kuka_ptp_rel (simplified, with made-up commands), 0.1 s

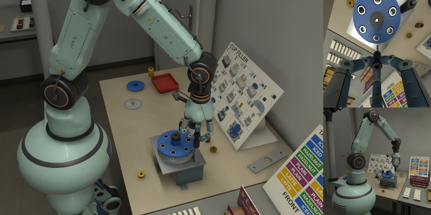R joints 31 16 114 4 46 -36, 364 -218 1026, 0 1 -100, 100 4 0, 16, tips 0 -16 145, 14 7 146, -14 8 146. Torso joints 308. Base. Camera 51 -893 1727, 22 75 -62, 96 -29 -2

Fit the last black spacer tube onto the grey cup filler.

PTP_REL {A1 -0.02, A2 0.25, A3 0.15, A4 0.03, A5 -0.40, A6 -0.02}
GRIP(0.9)
